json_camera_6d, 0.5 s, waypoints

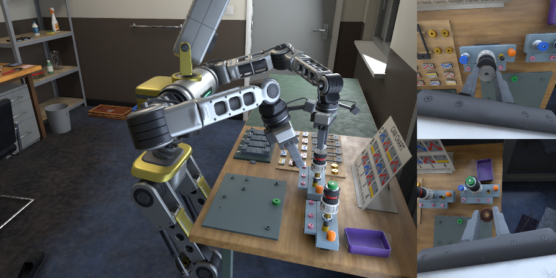R 233 54 867, 48 80 35, -5 43 -90, 25. L 387 15 1135, 2 90 43, -53 37 -76, 30. Base. Camera 703, -2 -90 -43
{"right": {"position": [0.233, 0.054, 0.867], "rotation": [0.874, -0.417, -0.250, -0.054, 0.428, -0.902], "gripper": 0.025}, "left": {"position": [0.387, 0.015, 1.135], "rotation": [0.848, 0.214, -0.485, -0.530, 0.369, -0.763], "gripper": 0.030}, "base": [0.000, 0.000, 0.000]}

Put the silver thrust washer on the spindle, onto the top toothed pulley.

{"right": {"position": [0.233, 0.053, 0.867], "rotation": [0.874, -0.417, -0.250, -0.054, 0.428, -0.902], "gripper": 0.013}, "left": {"position": [0.386, 0.026, 1.139], "rotation": [0.849, 0.215, -0.484, -0.529, 0.370, -0.764], "gripper": 0.020}, "base": [0.000, 0.000, 0.000]}
